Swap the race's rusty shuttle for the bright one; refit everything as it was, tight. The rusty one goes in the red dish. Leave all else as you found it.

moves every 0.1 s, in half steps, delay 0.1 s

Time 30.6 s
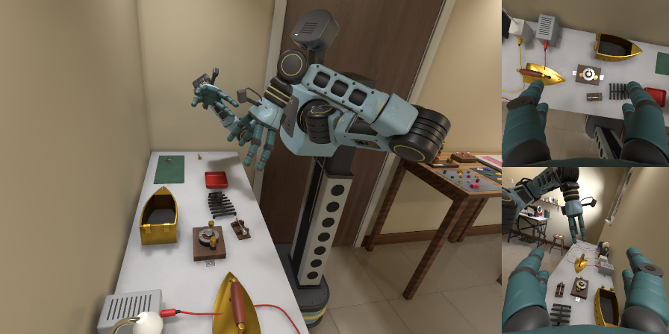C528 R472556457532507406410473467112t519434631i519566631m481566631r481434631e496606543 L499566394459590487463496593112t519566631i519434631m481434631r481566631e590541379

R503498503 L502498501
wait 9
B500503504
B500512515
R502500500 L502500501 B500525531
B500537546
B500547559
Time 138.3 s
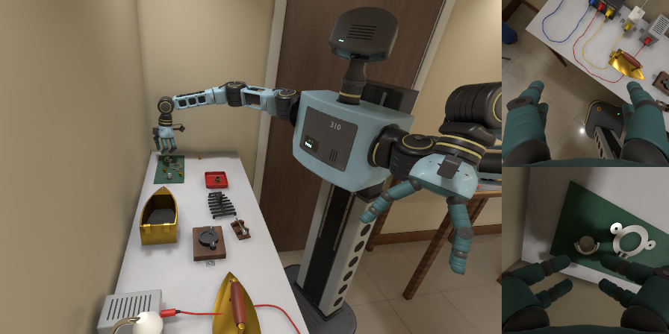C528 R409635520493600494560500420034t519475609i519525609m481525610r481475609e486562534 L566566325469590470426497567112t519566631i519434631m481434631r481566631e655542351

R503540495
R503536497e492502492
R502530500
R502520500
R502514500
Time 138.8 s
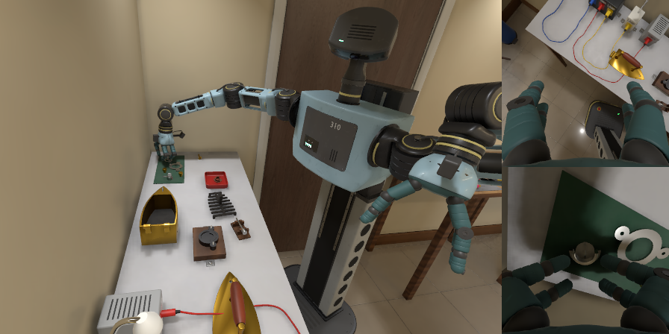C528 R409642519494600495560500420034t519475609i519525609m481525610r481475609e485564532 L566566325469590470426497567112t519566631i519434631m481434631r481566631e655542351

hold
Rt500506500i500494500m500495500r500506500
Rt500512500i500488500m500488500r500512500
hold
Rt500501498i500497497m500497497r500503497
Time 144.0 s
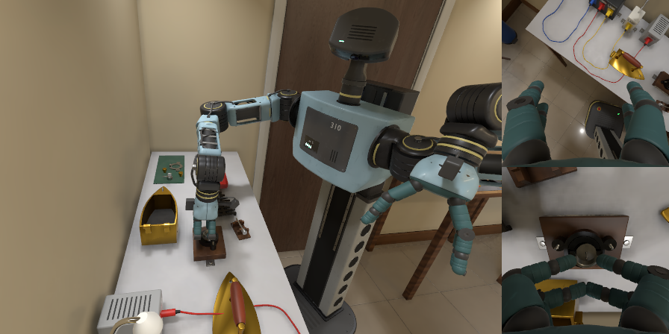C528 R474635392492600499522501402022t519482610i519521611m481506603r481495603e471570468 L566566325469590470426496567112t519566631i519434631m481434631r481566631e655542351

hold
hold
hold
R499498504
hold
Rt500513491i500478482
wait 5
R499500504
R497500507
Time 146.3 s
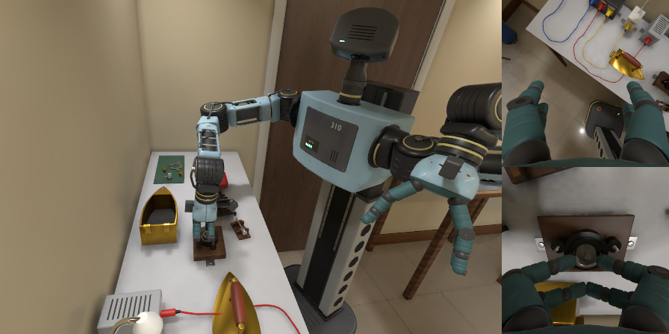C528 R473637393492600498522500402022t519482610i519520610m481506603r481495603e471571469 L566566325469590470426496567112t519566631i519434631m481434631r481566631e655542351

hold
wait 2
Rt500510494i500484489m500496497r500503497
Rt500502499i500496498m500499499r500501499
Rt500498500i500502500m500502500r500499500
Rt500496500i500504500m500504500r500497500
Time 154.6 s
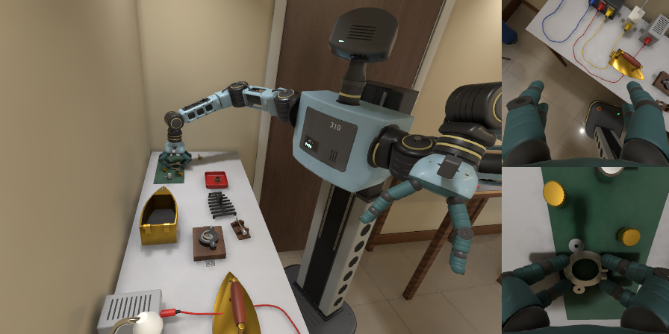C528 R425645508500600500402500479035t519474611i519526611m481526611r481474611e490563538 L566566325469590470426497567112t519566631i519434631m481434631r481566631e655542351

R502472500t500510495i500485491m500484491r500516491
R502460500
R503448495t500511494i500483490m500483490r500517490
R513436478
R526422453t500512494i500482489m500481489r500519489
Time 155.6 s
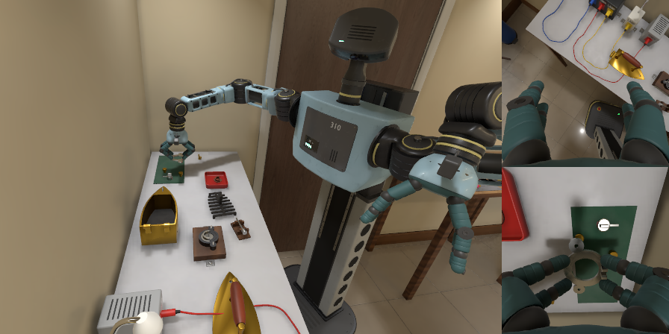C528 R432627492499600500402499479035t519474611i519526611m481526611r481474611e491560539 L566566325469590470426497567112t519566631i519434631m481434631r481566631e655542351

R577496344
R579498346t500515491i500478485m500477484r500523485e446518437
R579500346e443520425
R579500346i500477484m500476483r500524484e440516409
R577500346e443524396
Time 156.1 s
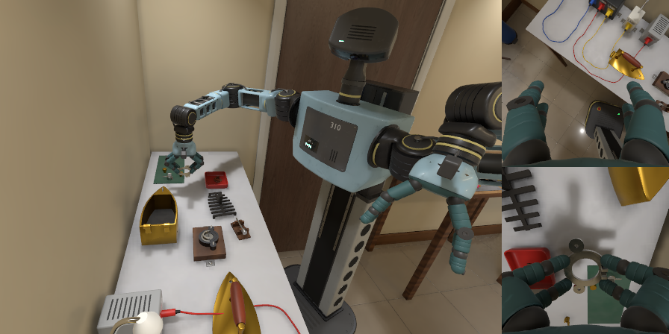C528 R446625461500600501402500479035t519474611i519526611m481526611r481474611e482564529 L566566325469590470426497567112t519566631i519434631m481434631r481566631e655542351

R577498346t500516490i500476483m500475482r500525482e446524385
R577498346t500517489i500475482m500475481e454526373
R577500346i500475481m500474480r500526481e462522363
R577500346e473520356
R578502348t500518488i500474480m500473479r500527479e484518354
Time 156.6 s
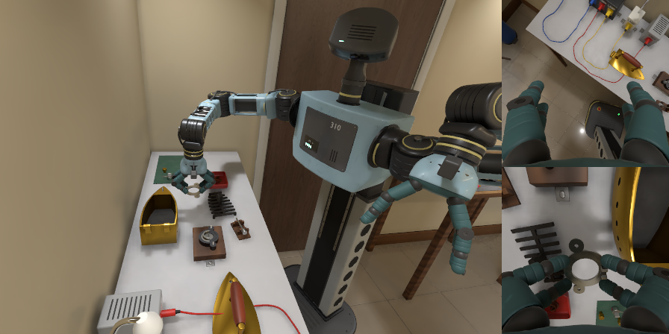C528 R461626430500600501402500479035t518474610i519525611m481526611r481474611e471569505 L566566325469590470426497567112t519566631i519434631m481434631r481566631e655542351

R576504351498498500500e496512353
R571510362i500473478m500473477r500527478
R559514384
R545522411t500519487i500472477m500472476r500528477
R530526442
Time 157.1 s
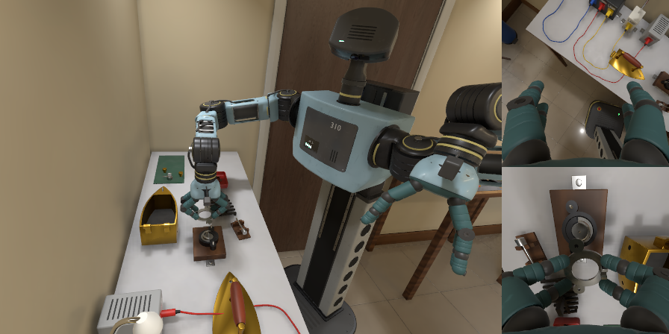C528 R475627401500600501402500478035t518474610i519525611m481526611r481474611e470572477 L566566325469590470426497567112t519566631i519434631m481434631r481566631e655542351

R515528468t500520486i500472476m500471475r500529475
R507528488
R503524497t500521485i500471474m500470473r500530474
R500520502t500520486i500472476m500471475r500529476
Rt500518488i500474479m500473478r500527479
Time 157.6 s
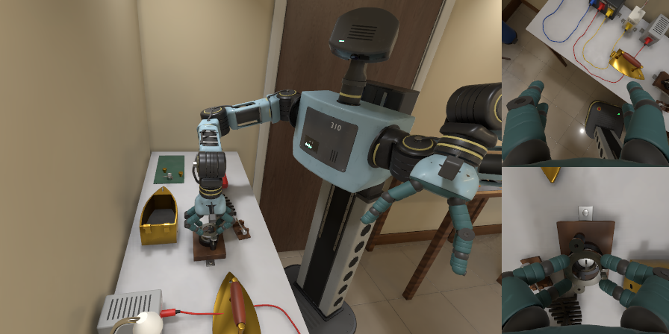C528 R479632393500600501402500478035t518475610i519525611m481526611r481474611e472574469 L566566325469590470426497567112t519566631i519434631m481434631r481566631e655542351

R500506502t500520486i500471475m500471474r500529475
Rt500522483i500470471m500469470r500531471
Rt500520486i500472476m500471475r500529476
Rt500518488i500474479m500473478r500527479
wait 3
R499498504
hold
hold
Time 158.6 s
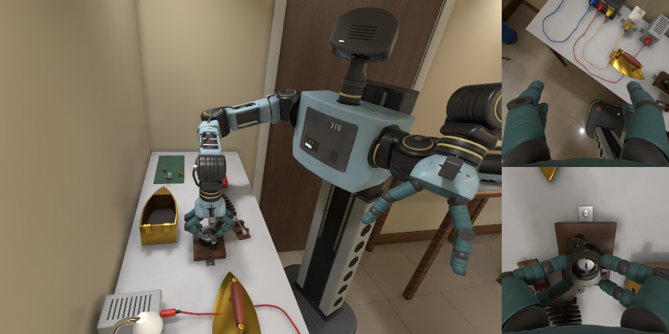C528 R479634393500600500402500478035t518474610i519525611m481526611r481474611e472575469 L566566325469590470426496567112t519566631i519434631m481434631r481566631e655542351

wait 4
R501500504
R499500504
R499502504498502499500
R499504502
R500508502
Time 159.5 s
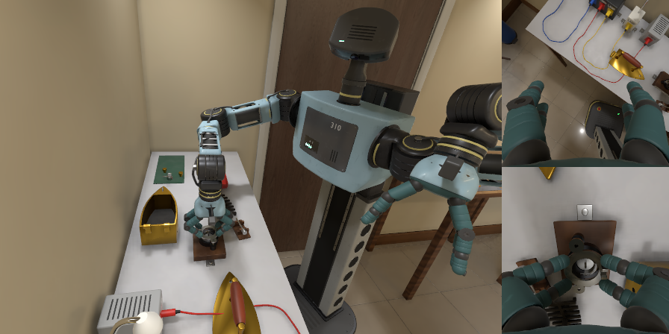C528 R478634393500600500402500479035t518474610i519525611m481526611r481474611e472575470 L566566325469590470426496567112t519566631i519434631m481434631r481566631e655542351

R500510502500500500500
R501512504
R501512504
R501512504
R500512502
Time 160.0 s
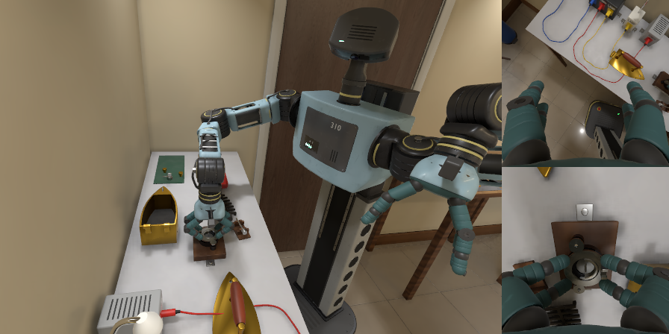C528 R478637393500600500402500479035t518474610i519525611m481526611r481474611e472576470 L566566325469590470426496567112t519566631i519434631m481434631r481566631e655542351

R500512502
R500512502
R500514502t500520486i500471475m500471474r500529475
R500500502t500523483i500469469m500469468r500532469
Rt500524481i500468467m500468466r500532467
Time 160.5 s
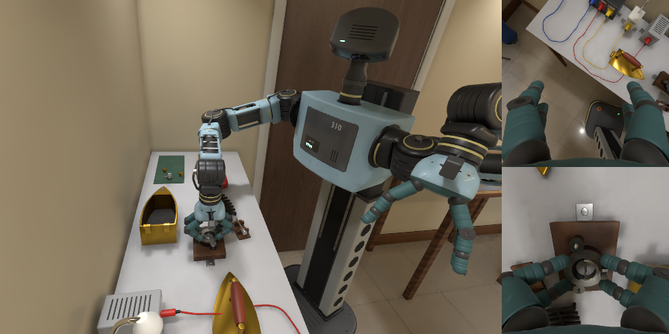C528 R478638393499600500402499479035t518474610i519525611m481526611r481474611e473577469 L567566325469590470426496567112t519566631i519434631m481434631r481566631e655542351

hold
hold
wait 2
Rt500520486i500471475m500471474r500529475
Rt500509496i500486493m500486493r500514493
Rt500500501i500501501m500501501r500500501
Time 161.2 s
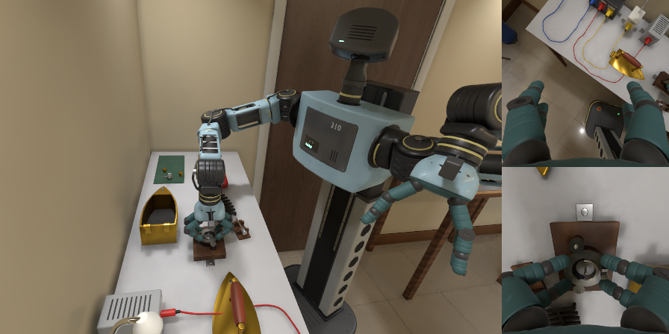C528 R478638393500600500402500479035t518474610i519525611m481526611r481474611e472577470 L566566325469590470426496567112t519566631i519434631m481434631r481566631e655542351

Rt500498502i500502502m500502502r500498502
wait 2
R500500502
R500494502m500501501
R500484502
R500472502
R499460504t500502497i500498497m500498497r500502497
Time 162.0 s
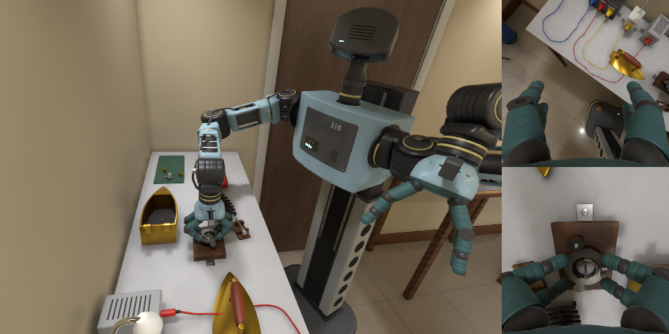C528 R478637393500600500402500479039t518473612i519527613m481528613r481472613e472577470 L566566325469590470426496567112t519566631i519434631m481434631r481566631e655542351

R490454519500494500500t500501499i500498499m500498499r500502499
R478452536500488502500t500510495i500485492m500484492r500515492
R456460568501476504500t500503499i500498498m500498498r500502498
R436468597501466504500t500503499i500498499m500500498r500502499
R421480621503458505500m500502500e484474617
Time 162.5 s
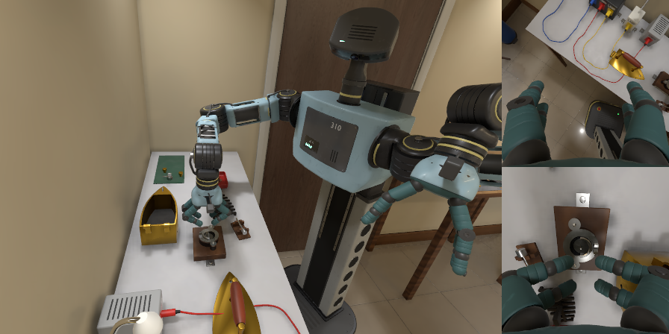C528 R474628399499600500404499471025t518479609i519520608m481520609r481480608e470573474 L566566325469590470426496567112t519566631i519434631m481434631r481566631e655542351

R412488634503454505500
R411494636505450505500
R409498636505450505500
R409500636505450505500
R409500636505450505500
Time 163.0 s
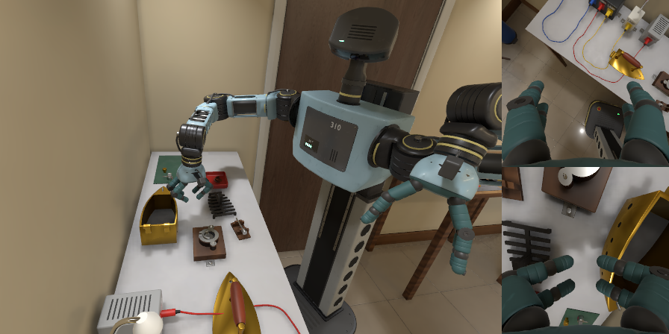C528 R457626425495600500419496442026t518479609i519521609m481522609r481478609e469569499 L566566325469590470426496567112t519566631i519434631m481434631r481566631e655542351

R411500638505450505500
R411498636505450505500
R411498636506450507500
R412498634506450507500
R412498634505450505500
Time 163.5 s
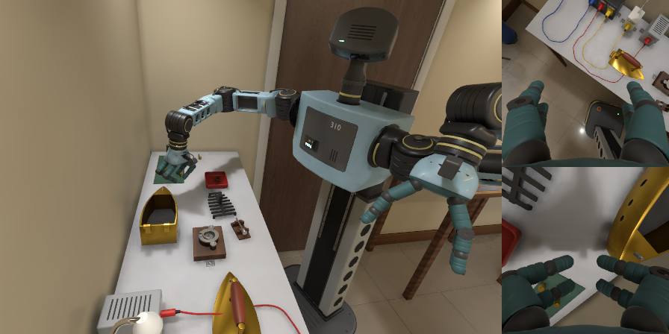C528 R439626452492600501443496418026t518479609i519521609m481522609r481478609e476566519 L566566325469590470426496567112t519566631i519434631m481434631r481566631e655542351

R412500634505450505500
R414500633505450505500
R416504633505450505500
R420510625505454505500
R428520613505458505500
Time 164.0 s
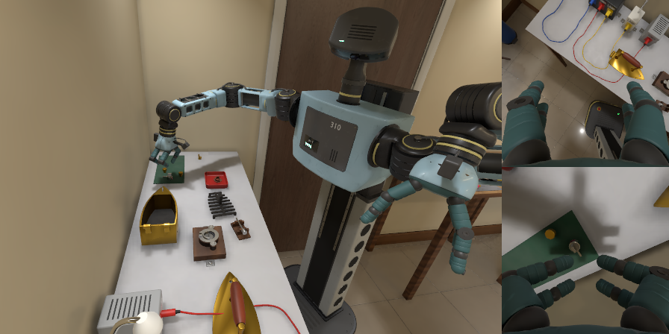C528 R421626479489599500475497403026t518479609i519521609m481522609r481478609e483563530 L566566325469590470426496567112t519566631i519434631m481434631r481566631e655542351

R443528589505466503500e503496505
R460534565505474503500
R476532538
R489530521
R496520509500496502500
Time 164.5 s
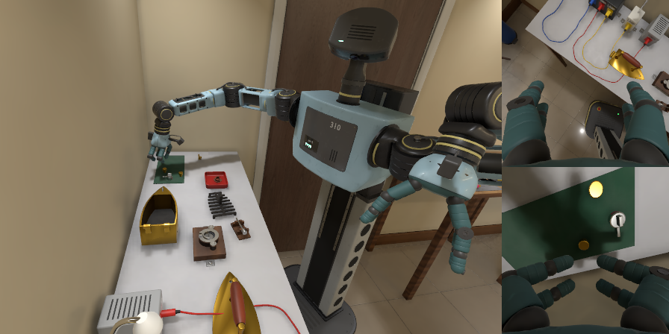C528 R412632494488599500494499400026t518479609i519521609m481522609r481478609e484563531 L566566325469590470426497567112t519566631i519434631m481434631r481566631e655542351

hold
hold
hold
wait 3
R503498497
hold
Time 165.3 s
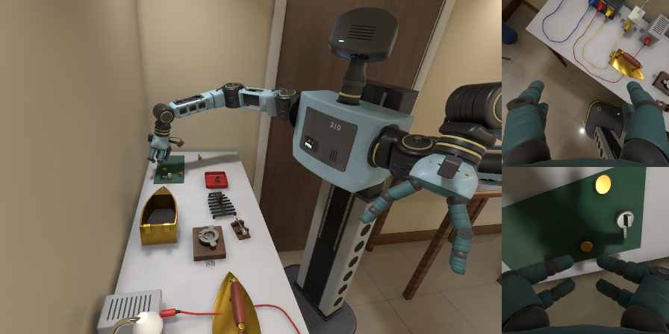C528 R411634495487599500496500400026t518479609i519521609m481522609r481478609e484564531 L566566325469590470426497567112t519566631i519434631m481434631r481566631e655542351

hold
hold
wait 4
R500512500
R498528500
R498540499502500500500
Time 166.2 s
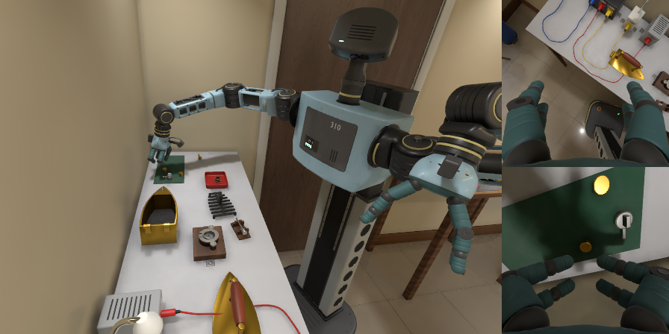C528 R411635494487599500495500400026t518479609i519521609m481522609r481478609e484564531 L566566325469590470426497567112t519566631i519434631m481434631r481566631e655542351

R498542499
R500536500
R502530500
R502520500
R502514501t500506500i500494500m500494500r500506500
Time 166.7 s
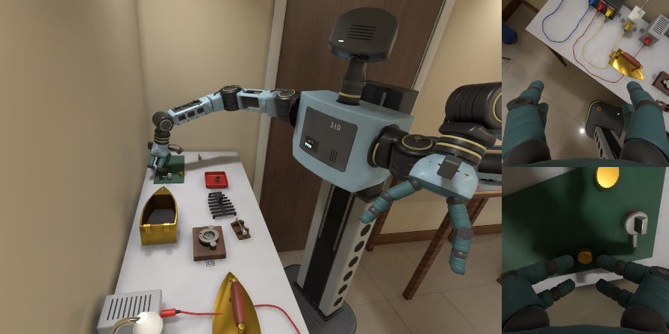C528 R411643494488599501496500400026t518479609i519521609m481522609r481478609e482566529 L566566325469590470426497567112t519566631i519434631m481434631r481566631e655542351

Rt500505499i500495499m500495499r500505499
Rt500510494i500486491m500486491r500515491
Rt500505500i500495500m500495500r500505500
Rt500499502i500502502m500497502r500503502
Rt500499501i500500501r500499503
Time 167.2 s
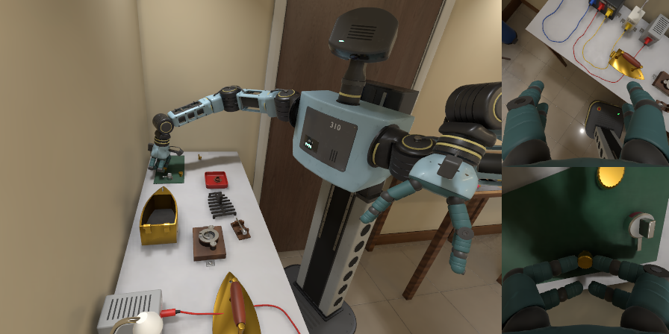C528 R411644494487599501495500400014t518485609i519515608m481512606r481489606e482567529 L566566325469590470426497567112t519566631i519434631m481434631r481566631e655542351

Rt500509493i500486489m500489493r500511492
Rt500516485i500476477m500480480r500521479
Rt500518482i500475471m500479474r500522474
Rt500516486i500477476m500485484r500515485
Rt500516488i500477477m500485487r500515488
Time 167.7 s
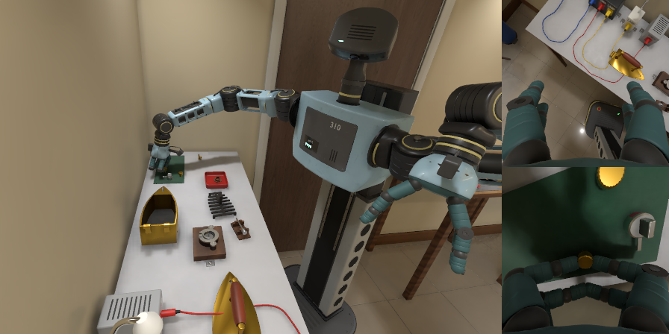C528 R411644494487599501496500400010t518487606i519513607m481505602r481496602e482567529 L566566325469590470426497567112t519566631i519434631m481434631r481566631e655542351

Ri500477478r500514489
Rt500515489m500486487
Ri500478479
Rt500514490i500478480m500487488r500513488
R502496500t500513491i500479482m500488489r500512490
R502490500i500480482
R502482500m500488490r500511491
R502472501t500513491i500481483m500489490
R502462500
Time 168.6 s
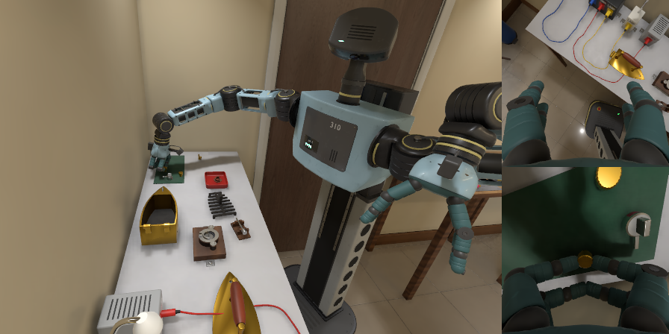C528 R411643494487599501496500400010t519487607i519513608m481505604r481496604e482566529 L566566325469590470426497567112t519566631i519434631m481434631r481566631e655542351

R503452497500498500500t500512492i500481484m500489491r500510492
R510440483500490500500
R520426464500476500500m500490491
R537424438502458500500
R551434412501440498500
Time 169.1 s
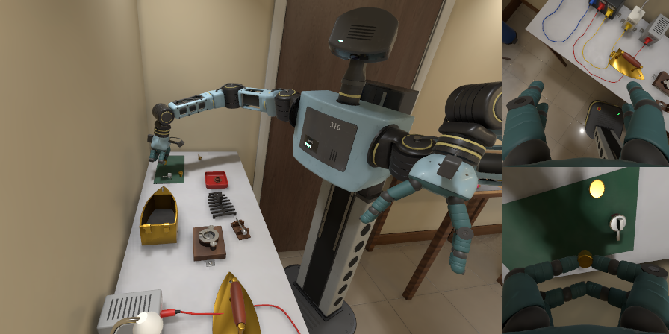C528 R412632491487599500503500400010t519487607i519513608m481506605r481496604e483564531 L566566325469590470426497567112t519566631i519434631m481434631r481566631e655542351

R565454392503426497500
R573472382503418495500i500482484r500509492
R578486377503414495500
R580494377501412496500e476502467
R580498377501412496500e472504457
